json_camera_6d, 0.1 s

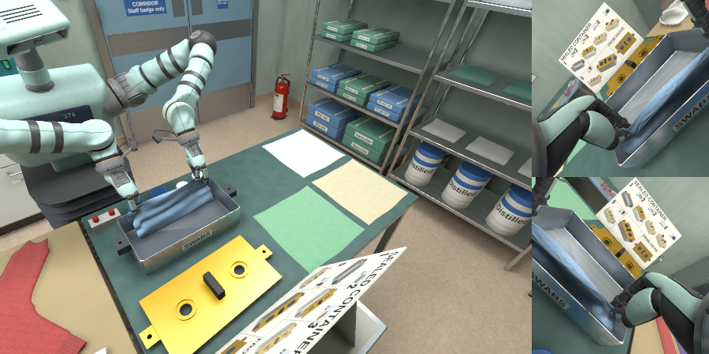R -352 84 758, -5 77 64, 65 51 -56, 0, tips 12 33 103, 18 41 105, 4 42 104. L -206 9 859, -5 77 64, -65 -51 56, 0, tips 11 -35 103, 20 -41 105, 4 -45 105. Base. Camera 1517, 6 -76 -65
{"right": {"position": [-0.352, 0.084, 0.758], "rotation": [0.759, -0.387, 0.524, 0.649, 0.512, -0.562], "gripper": 0.000, "thumb": [0.012, 0.033, 0.103], "index": [0.018, 0.041, 0.105], "middle": [0.004, 0.042, 0.104]}, "left": {"position": [-0.206, 0.009, 0.859], "rotation": [-0.758, 0.385, -0.527, -0.651, -0.509, 0.563], "gripper": 0.000, "thumb": [0.011, -0.035, 0.103], "index": [0.020, -0.041, 0.105], "middle": [0.004, -0.045, 0.105]}, "base": [0.000, 0.000, 0.000]}

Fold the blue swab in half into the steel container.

{"right": {"position": [-0.353, 0.084, 0.759], "rotation": [0.759, -0.386, 0.524, 0.649, 0.514, -0.560], "gripper": 0.000, "thumb": [0.014, 0.048, 0.097], "index": [0.016, 0.027, 0.098], "middle": [0.004, 0.040, 0.102]}, "left": {"position": [-0.207, 0.008, 0.861], "rotation": [-0.758, 0.384, -0.528, -0.651, -0.510, 0.563], "gripper": 0.000, "thumb": [0.015, -0.049, 0.097], "index": [0.016, -0.027, 0.098], "middle": [0.004, -0.040, 0.102]}, "base": [0.000, 0.000, 0.000]}
